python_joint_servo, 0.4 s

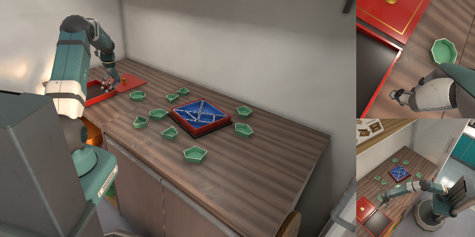R joints -17 47 71 62 61, 620 215 91, -44 41 -80, 58 -55 -60, 0, tips 50 40 121, 22 54 125, 5 40 64. Torso joints 543. Base. Camera -333 -409 640, 81 20 -56, 25 -97 1
arm.servo_j([-0.305, 0.827, 1.246, 1.077, 1.061])
arm.gripper.move(0.000)
arm.move_thumb(0.050, 0.040, 0.121)
arm.move_index(0.022, 0.054, 0.125)
arm.move_middle(0.005, 0.040, 0.064)
torso.move(0.543)
base.move(0.000, 0.000, 0.000)

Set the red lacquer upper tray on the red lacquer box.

arm.servo_j([-0.375, 0.931, 1.109, 1.103, 1.062])
arm.move_thumb(0.050, 0.040, 0.120)
arm.move_index(0.021, 0.053, 0.125)
